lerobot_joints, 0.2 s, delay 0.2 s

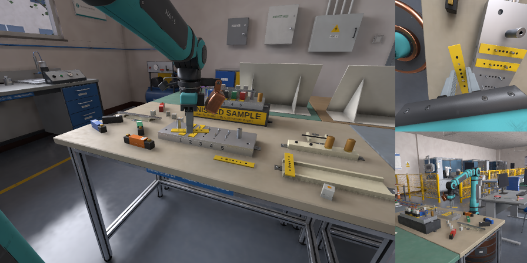R joints -5 -11 119 0 72 74, 523 43 884, 0 1 -100, 93 36 0, 23. Base. Camera 24 -192 1107, 85 35 -39, 38 -92 1
{"j1.pos": -5.1, "j2.pos": -11.5, "j3.pos": 119.0, "j4.pos": 0.5, "j5.pos": 72.3, "j6.pos": 73.7, "grip.pos": 21, "forward.pos": 0.0, "left.pos": 0.0, "turn_left.pos": 0.0}

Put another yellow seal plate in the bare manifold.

{"j1.pos": -3.3, "j2.pos": -6.4, "j3.pos": 114.5, "j4.pos": 0.2, "j5.pos": 71.6, "j6.pos": 33.5, "grip.pos": 0, "forward.pos": -0.1, "left.pos": 0.1, "turn_left.pos": 0.0}
